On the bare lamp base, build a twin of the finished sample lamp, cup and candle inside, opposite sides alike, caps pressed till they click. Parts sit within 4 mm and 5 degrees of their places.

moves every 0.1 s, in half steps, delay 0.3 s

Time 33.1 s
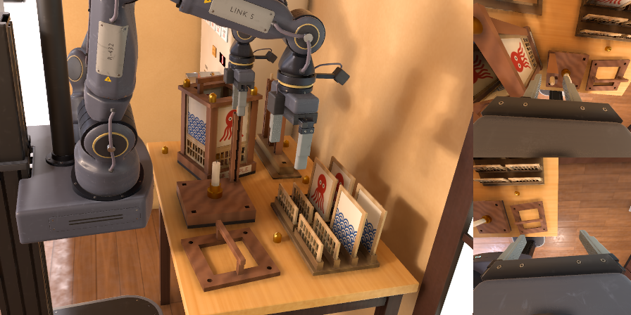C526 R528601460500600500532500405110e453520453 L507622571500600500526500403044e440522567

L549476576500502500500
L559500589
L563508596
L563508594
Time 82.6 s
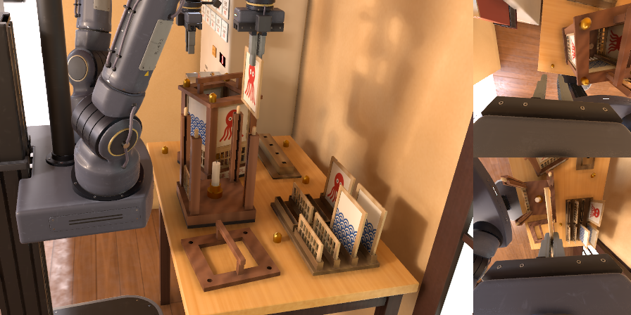C526 R511579539501600500597499526005e467520473 L467601643500600500532500405020e409517596

R406516499
R429518499
R459522498
R483518500
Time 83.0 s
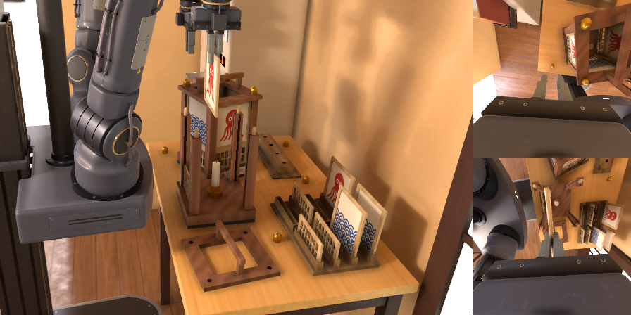C526 R487581539500600500597500526005e458518466 L467601642500600500532500405020e409517596

hold
R497500499
hold
hold
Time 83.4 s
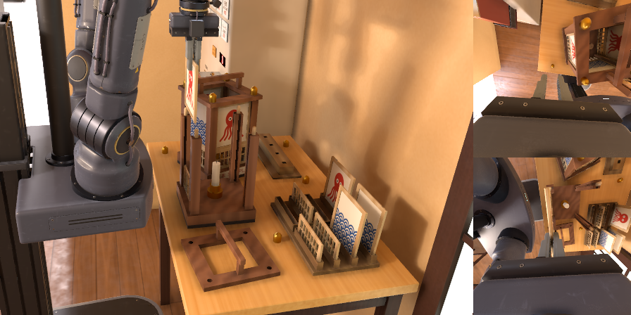C526 R477585539500600500597500526005e456518464 L467601643500600500532500405020e409517596

R499508498
R499520498
R499526496
R497528497
R497526499
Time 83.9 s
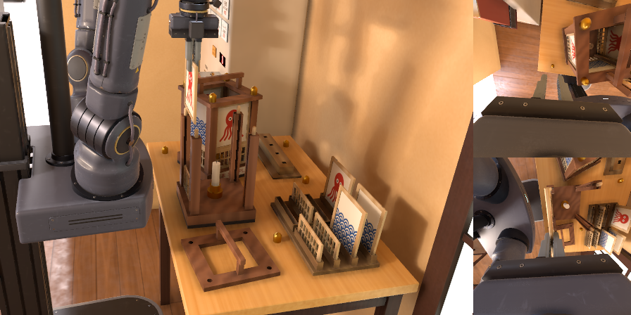C526 R477587539500600500597500526005e456518464 L467601643501600500532500405020e409517596

R499522498
R499518496
R497514499
R497506499
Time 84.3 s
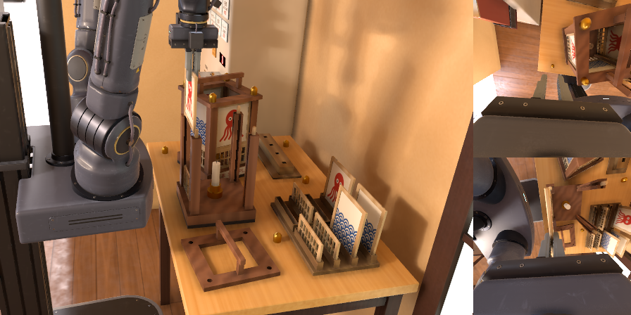C526 R477592539500600500597500526005e457518465 L467601642501600500532500405020e409517596

hold
hold
hold
hold
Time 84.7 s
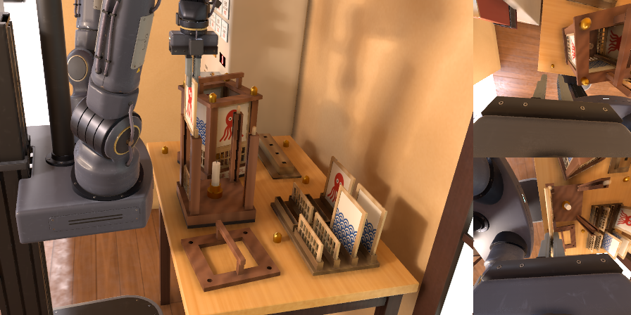C526 R477596539500600500597500526005e457518466 L467601643501600500532500405020e409517596

R497518499
R497538499
R499556498
R499566496
R499572496
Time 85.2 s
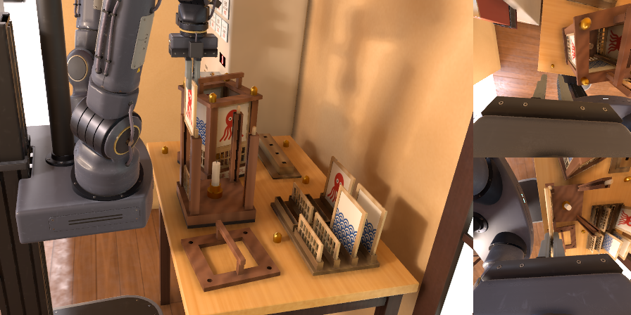C526 R476598539500600500597500526005e457518466 L467601642501600500532500405020e409517596

R497570499
R497570499
R497568499
R499558496
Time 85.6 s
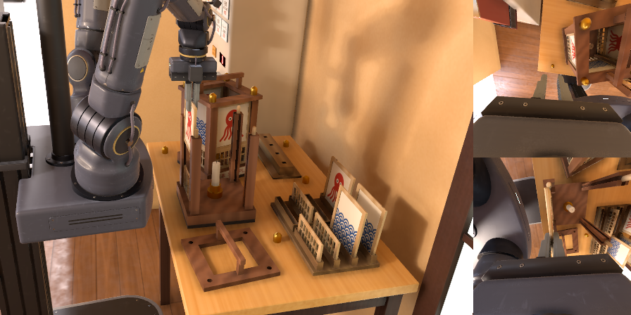C526 R477616539500600500597500526005e462518472 L467601643501600500532500405020e409517596

R499542496
R497528499
R497520499
R499510498
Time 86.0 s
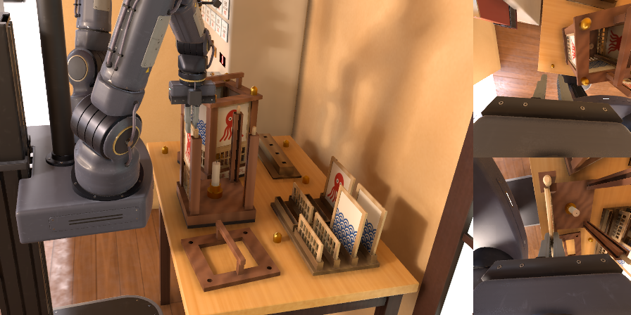C526 R477627539500600500597500526005e466519478 L467601643501600500532500405020e409517596

hold
R499502496
hold
R499502498500500500519
hold
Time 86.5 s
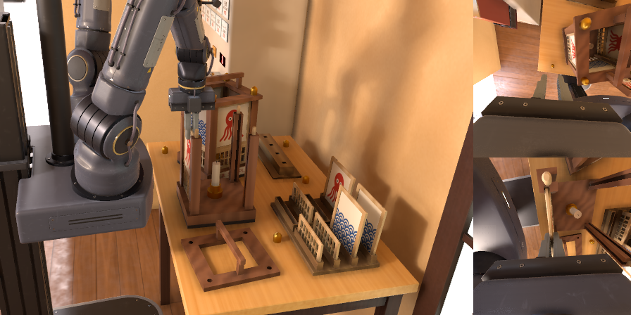C526 R476631539500600500597500526005e468520481 L467601643501600500532500405020e409517596

hold
hold
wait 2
R497496497
R497480499
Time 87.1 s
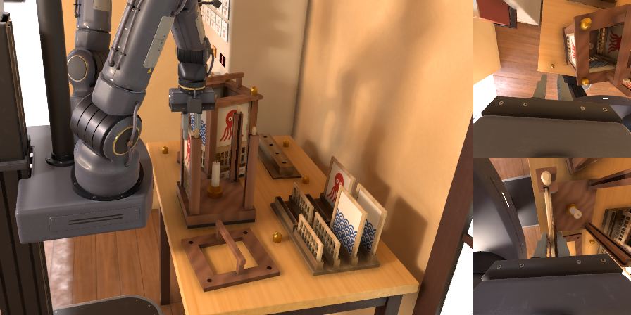C526 R477631539500600500597500526024e468520481 L467601643500600500532500405020e409517596

R499462498
R501448497
R506444493
R537454478
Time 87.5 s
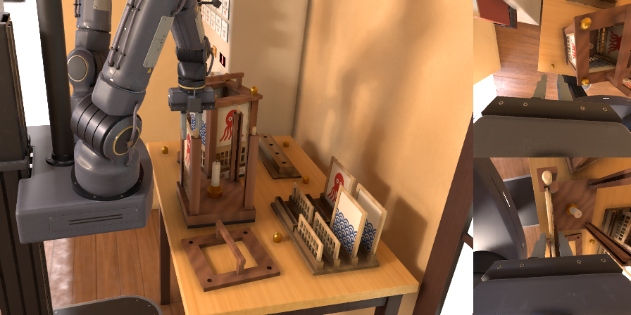C526 R476630539500600500597500526024e468520480 L467601643501600500532500405020e409517596

R569472457
R591498445
R600520442
R600534442
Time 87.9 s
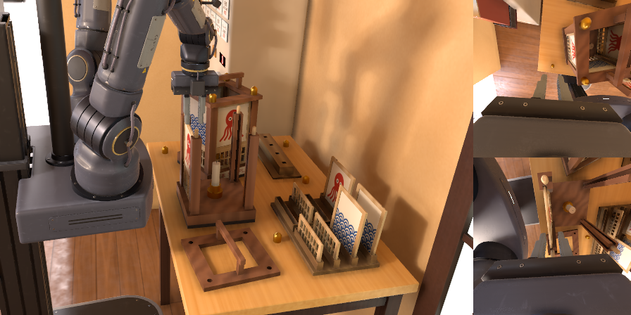C526 R480619537500600500597500526024e464519472 L467601643501600500532500405020e409517596

R599540440
R594544444
R595548446
R591554447
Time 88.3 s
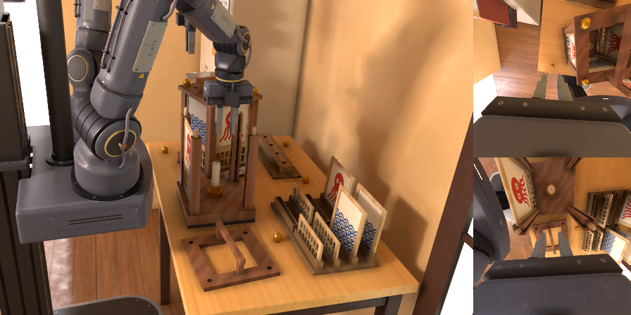C526 R504623523499600500597501526024e470521468 L467601643501600500532500405020e409517596

R591562445
R589566448
R586570451
R583572452
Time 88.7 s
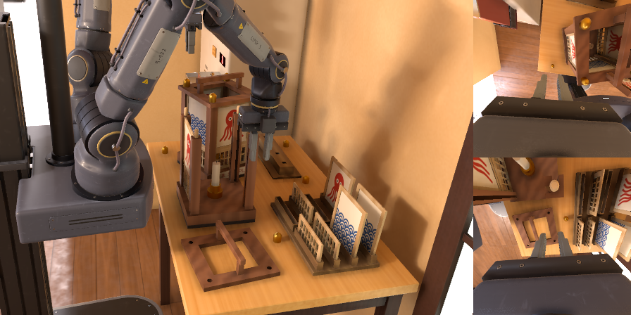C526 R525634511499600500597501526024e482528469 L467601642501600500532500405020e409517596

R581572453
R572566458
R562560466
R537546480e533540507
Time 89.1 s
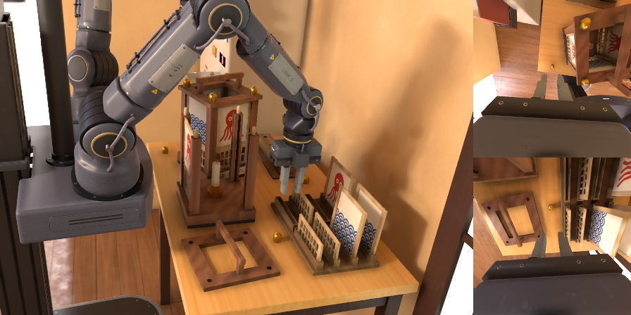C526 R542648501499600500597501526024e494536469 L467601642501600500532500405020e409517596

R516534492
R504516499
hold
hold
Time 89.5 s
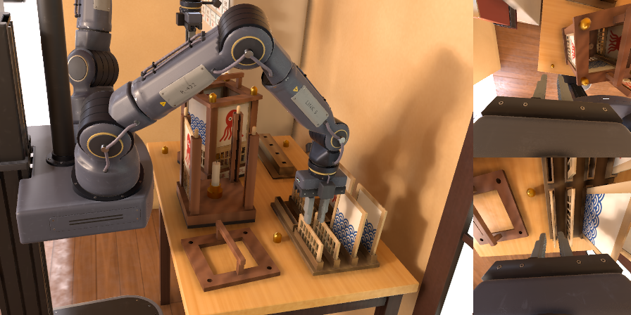C526 R555662493499600500597501526024e504548469 L468601642500600500532500405020e409517596

hold
R498510501500502500500
R498522501
R498526501
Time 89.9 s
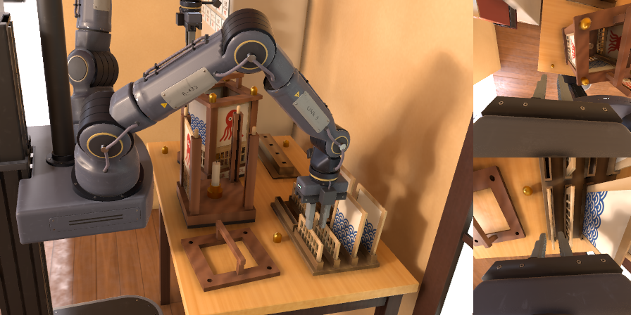C526 R556664493500600500597500526024e505550469 L467601642501600500532500405020e409518596

R498522501
R498518501
R500514500
hold
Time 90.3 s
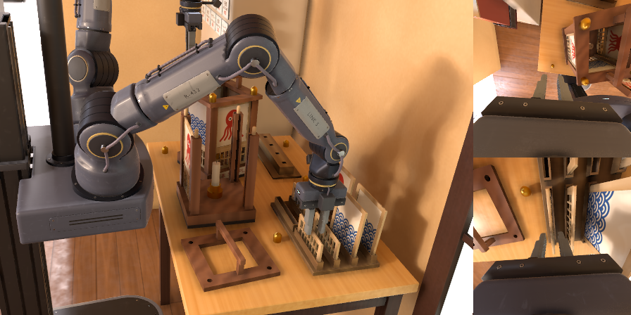C526 R556669493500600500597500525024e507552470 L467601642500600500532500405020e409518596

R497500499
hold
hold
R498500501499500498476
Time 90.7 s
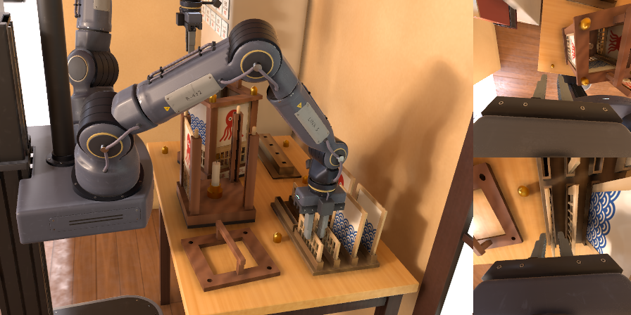C526 R556671493500600500597500525024e509554471 L467601642500600500532500405020e409518596

hold
R497498499500500500500
R499498498
hold
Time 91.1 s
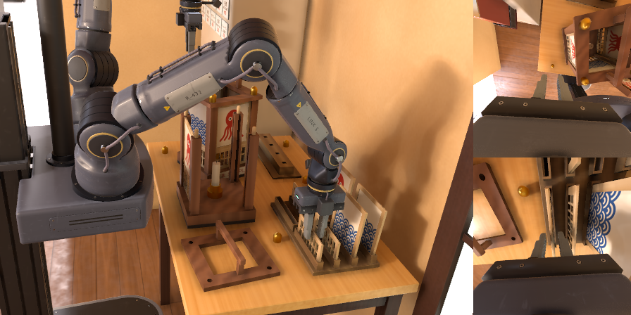C526 R556671493500600500597500525024e508554471 L467601642501600500532500405020e409518596

hold
R498496501
R497478499
R496458501
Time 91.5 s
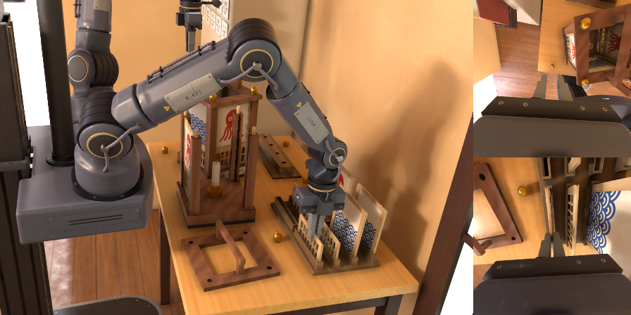C526 R556671493500600500597500525005e508554471 L467601642501600500532500405020e409518596

R491442516500492500500
R483434534500484500500
R473428559500472500500
R463430578500460500500
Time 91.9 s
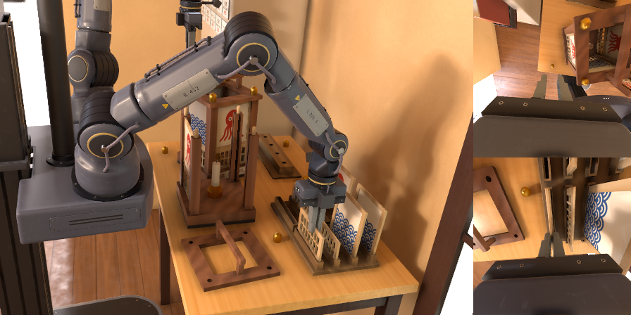C526 R555665493500600500597500525005e506551470 L467601642500600500532500405020e409518596

R458434588500456500500
R457432591500456500500
R454434588501456502500
R453432586501456502500
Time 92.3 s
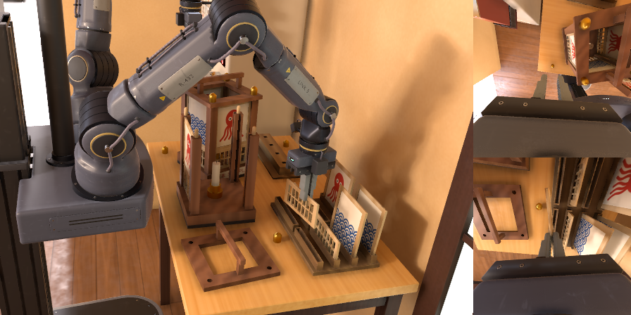C526 R549650508501600500587500548005e500542473 L467601642500600500532500405020e409518596

R449432581500456500500
R443432577500456500500
R437430577500454500500
R433430572500454500500
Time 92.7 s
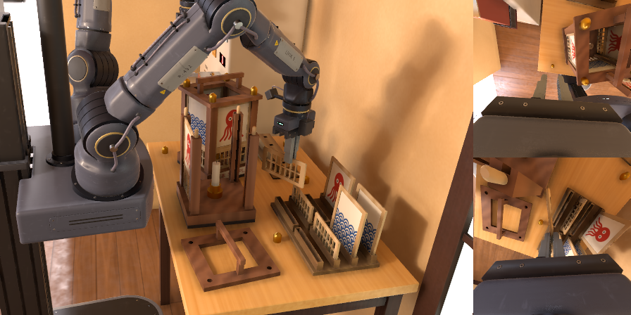C526 R539635528500600500566500575005e494537478 L467601642500600500532500405020e409518596

R429430567503454501500
R427432561501456502500
R424432558500456500500
R420434555500456500500
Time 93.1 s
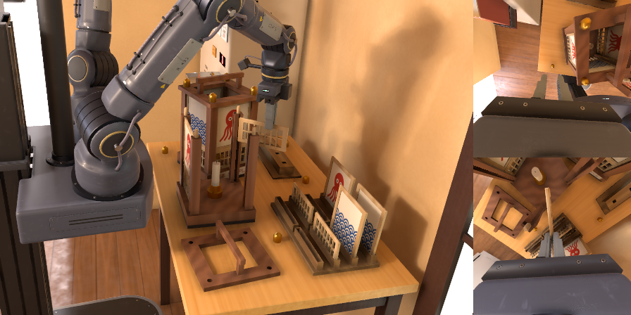C526 R524618546500600500532499595005e487531482 L467601643500600500532500405020e409517596

R418434554500458500500
R419438551501458502500
R424458548501460502500
R437486538500468500500
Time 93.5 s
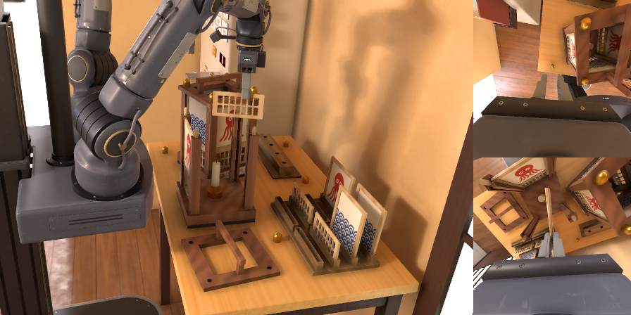C526 R509605558501600500503500600005e484529485 L467601643501600500532500405020e409517596

R463510522500482500500
R486522507
R497518499503498501500
hold
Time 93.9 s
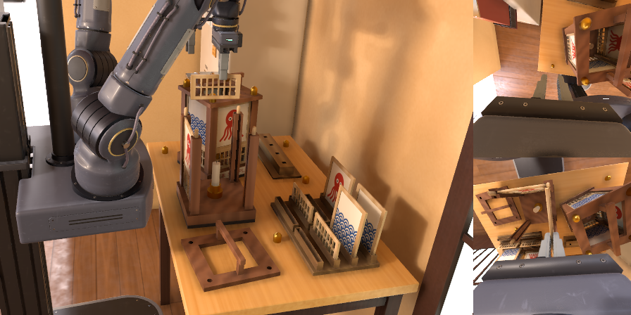C526 R494599568500600500475500597005e481528492 L467601643501600500532500405020e409517596

hold
hold
hold
hold
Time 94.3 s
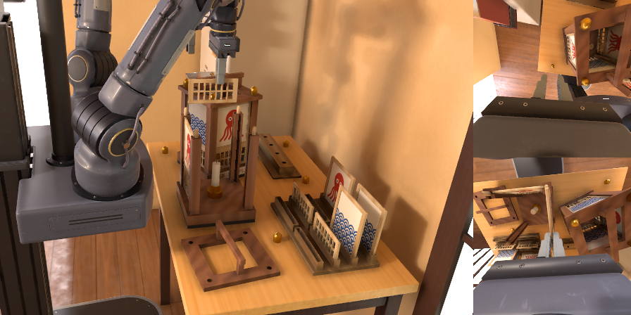C526 R493602568500600501475499597005e482528492 L467601643501600500532500405020e409517596

R499498496
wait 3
R500508496497500499500
R500518494
R499526496
R499528496
R499526496
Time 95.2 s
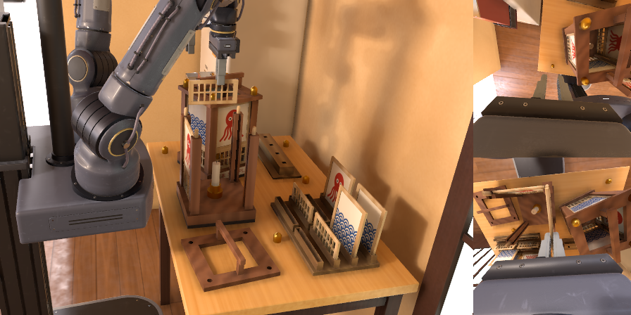C526 R494604568500600500475500597005e482528492 L467601643501600500532500405020e409517596

R497520499500500500500
R497516499
R499514498
R499508496
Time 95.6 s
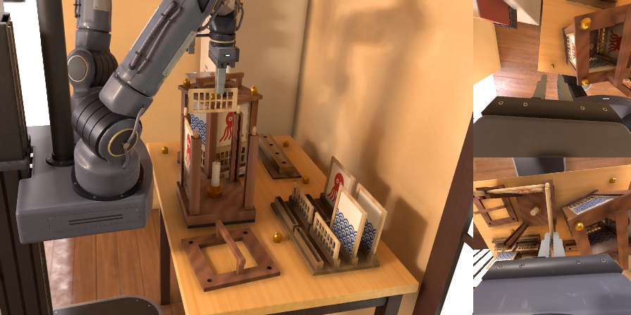C526 R494609568500600500475500597005e483529493 L467601643501600500532500405020e409517596

hold
R499498498
hold
R499502498500500500508
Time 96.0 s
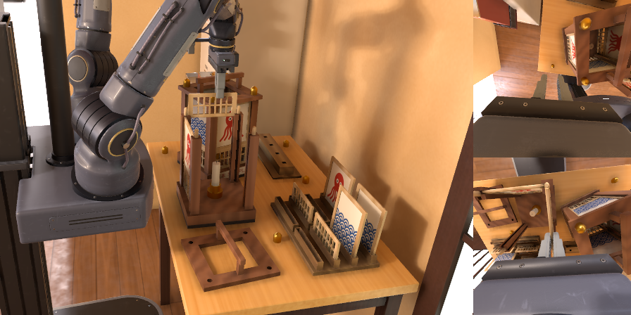C526 R493612568500600500475500597005e484530494 L467601643501600500532500405020e409517596

R499518496
R499538496
R499556498
R497568499
R497572499507500502500
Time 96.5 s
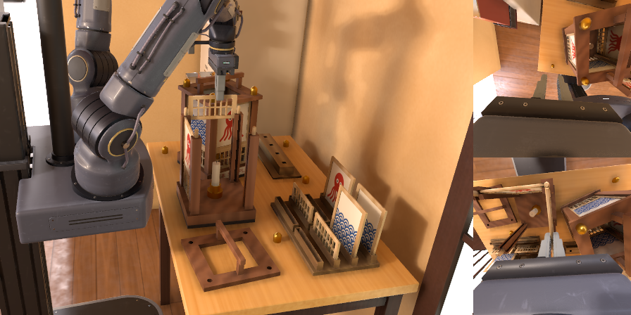C526 R494616568500600499475501597005e485531495 L467601643501600500532500405020e409517596

R497572499517500505500
R499572498521500505500
R499572498523500504500
R497572499521500505500
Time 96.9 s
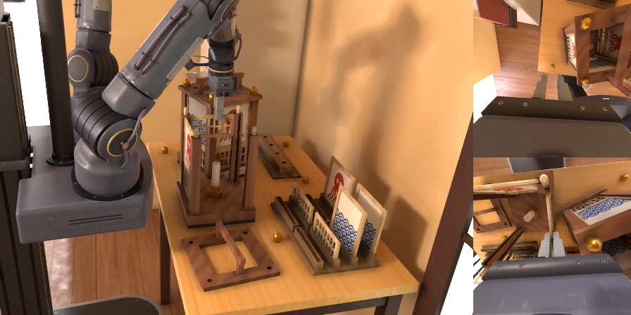C526 R493630568499600503475497597005e488534497 L467601643501600500532500405020e409517596

R497572499519500506508
R499572498
R503598484494500500508
R502494512504500499500
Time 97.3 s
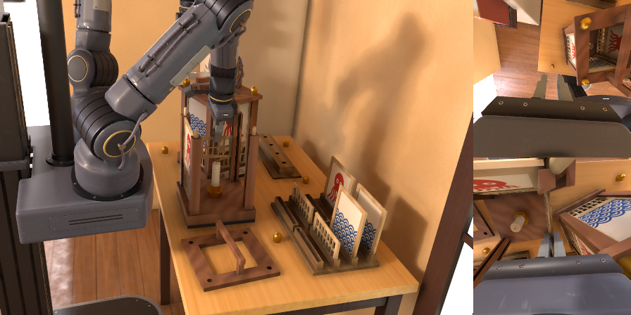C526 R493645569495598521475479594007e494539496 L467601642501600500532500405020e409517596

R497466516
hold
hold
hold
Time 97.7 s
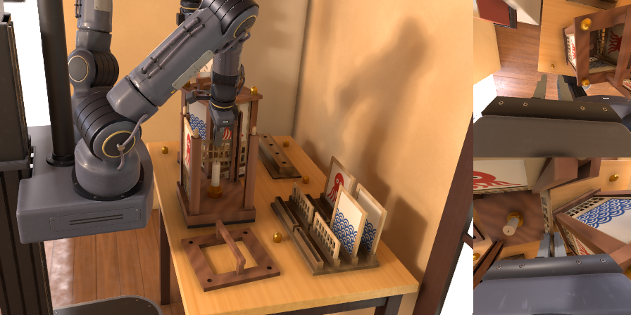C526 R494646570494597525475474593008e496540494 L468601643500600500532500405020e409518596

R497492499503500501500
R497488497505500502500
R497488493505500502500
R498492490505500502500
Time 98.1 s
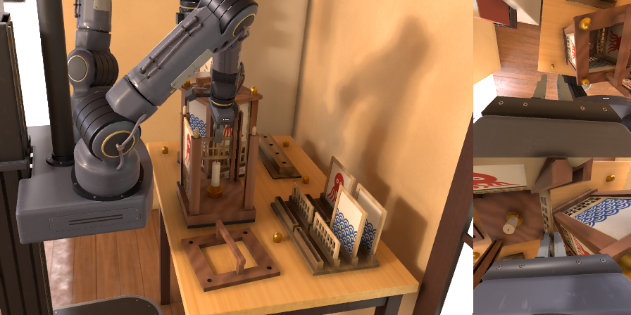C526 R493645570494596526475474593007e496540493 L467601643501600500532500405020e409517596

R499494492
R499496496503500501500
hold
hold
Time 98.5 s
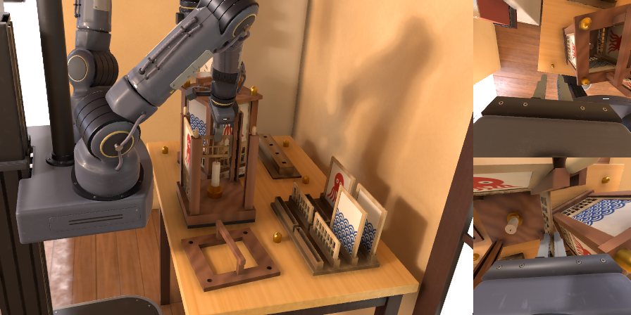C526 R493643569492596529476470592007e496539491 L467601643501600500532500405020e409517596

R499510496
R498524494
R499534496498500501500
R499542498
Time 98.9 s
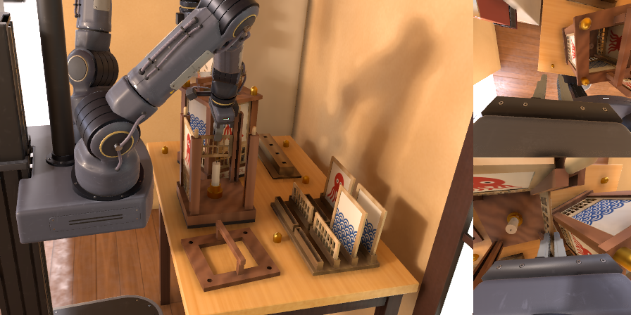C526 R493643569492595529476470592007e496539490 L467601643501600500532500405020e409517596

R499552498
R499556496
R499550498
R499542498501500497500
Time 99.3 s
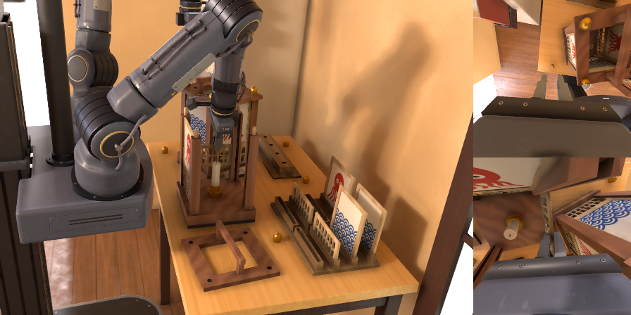C526 R493652568492596528476471593007e498542493 L467601643501600500532500405020e409517596

R499530498
R497522499
R499510498
hold
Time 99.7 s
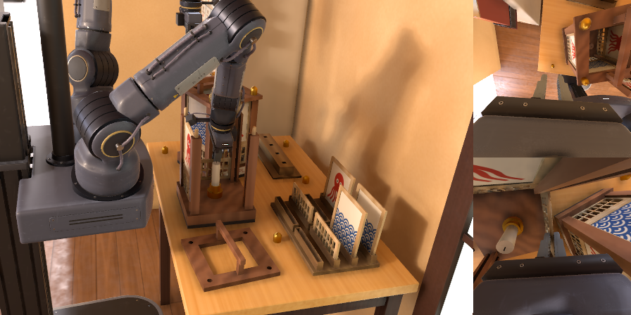C526 R493663568492596528476471592007e501547499 L467601643501600500532500405020e409517596

hold
hold
R497504499498500501525
hold
hold
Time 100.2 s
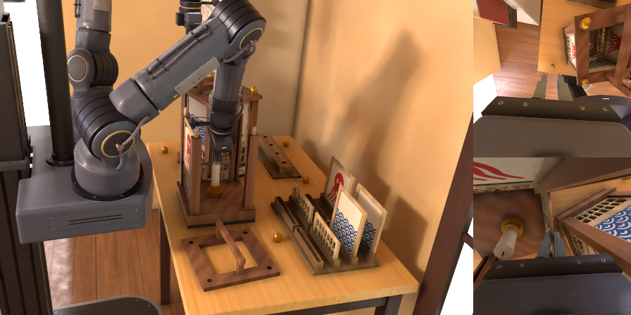C526 R493664568493596529475471592007e501548501 L467601643501600500532500405020e409517596

hold
hold
R499500498
hold
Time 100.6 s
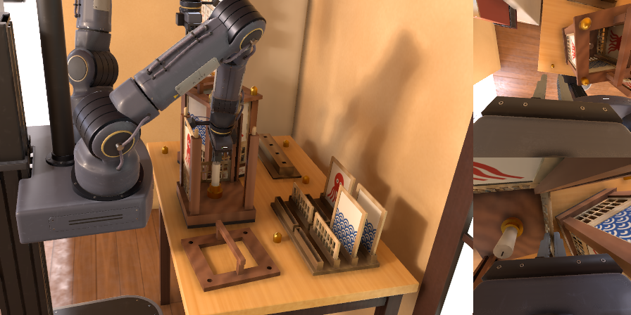C526 R493664568492596528476471593013e501548501 L467601643501600500532500405020e409517596

hold
R499488498
R499470498
R497456499
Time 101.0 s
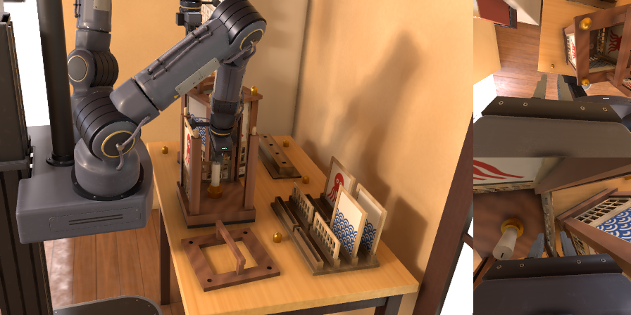C526 R493665568492596528476471593032e501549502 L467601643501600500532500405020e409517596

R499450498
R499446498
R499444498
R497446499
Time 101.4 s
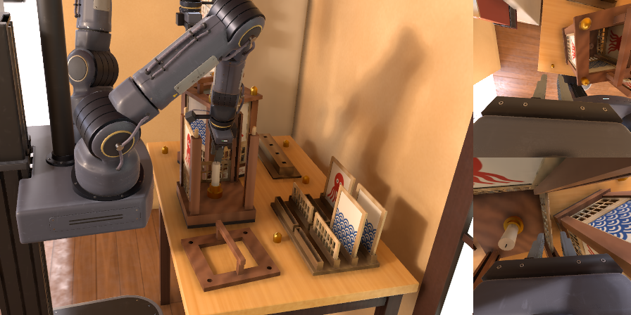C526 R493658568492596528475471593032e500546498 L467601643501600500532500405020e409517596

R499446498
R499444498
R499446498
R501442497
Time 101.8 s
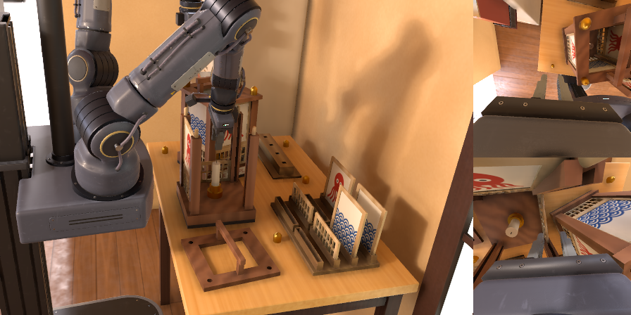C526 R493645568493596528476471593032e497540490 L467601643501600500532500405020e409517596

R504436494500504500500
R523432481498514501500
R552434457496528500500
R576440440493538498500
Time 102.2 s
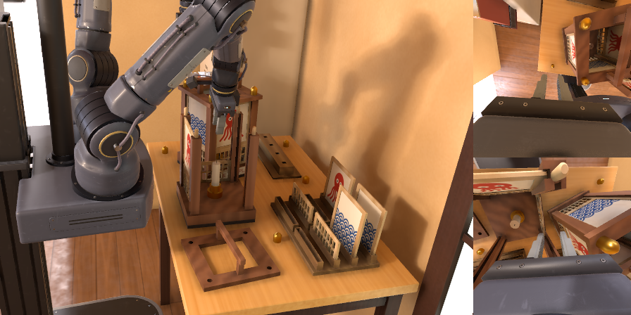C526 R494632568493596528477471593032e493535484 L467601643500600500532500405020e409517596

R587450429491544499500
R590460426492546501500
R592466425490548502500
R594476425490550502500
